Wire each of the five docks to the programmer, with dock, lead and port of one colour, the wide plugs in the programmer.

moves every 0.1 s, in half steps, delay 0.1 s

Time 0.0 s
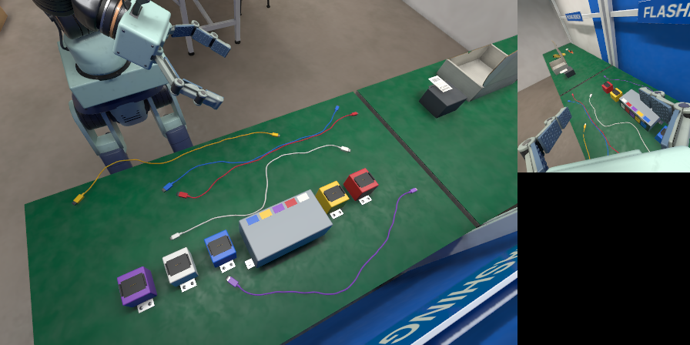C559 R493590355586551497498498400138e393506420

hold
B499501500
B498504500
B496509499
B494514499
B492518499
B490521499
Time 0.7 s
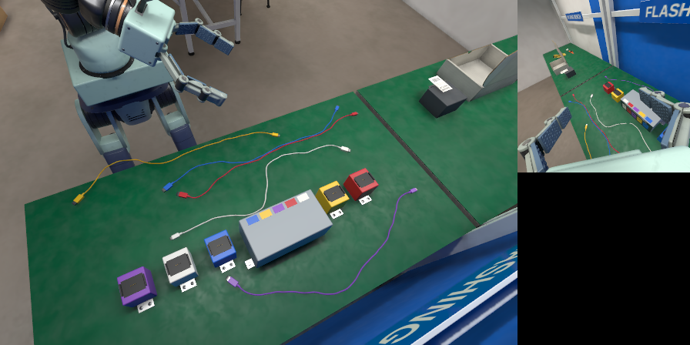C559 R494590357586551497498498400138e395506423

B489524498
B487528498
B486531498
B485532497
B484534497
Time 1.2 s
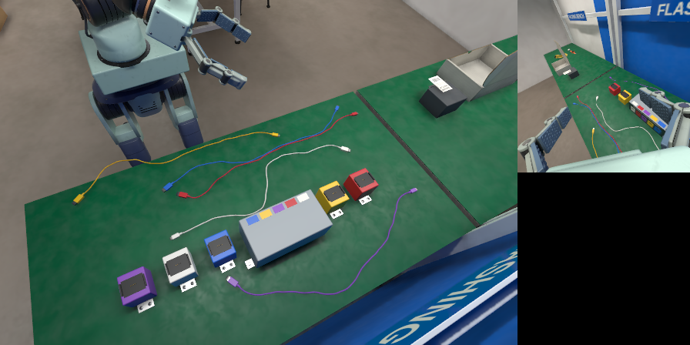C559 R504590370586551497497498400138e405506435

B483536497
B483537498
B484537498
B483538497
B483536497
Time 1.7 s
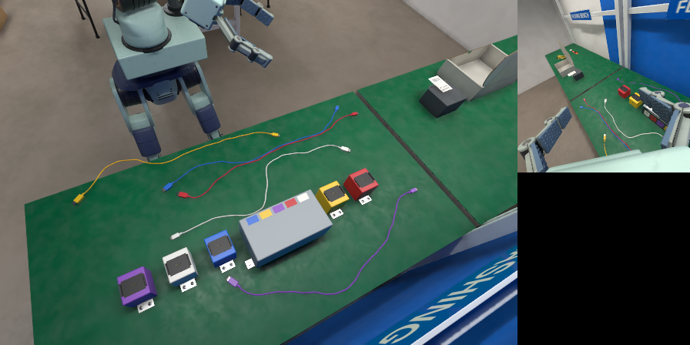C559 R516590386586551496496498400138e418506453

B484535498
B485534498
B486532498
B487528498
B488525498
